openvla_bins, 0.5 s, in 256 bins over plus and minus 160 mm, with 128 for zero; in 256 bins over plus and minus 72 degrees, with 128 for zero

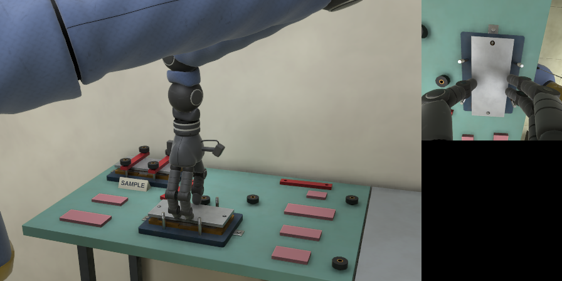R -49 150 1209, 2 95 31, -35 30 -89, 60, tips 0 -42 177, 15 40 178, -15 40 178. Base. Camera 1376, -2 -95 -31

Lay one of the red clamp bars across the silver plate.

131 113 126 128 128 128 63 128 139 128 128 118 128 128 118 128 128 128 128
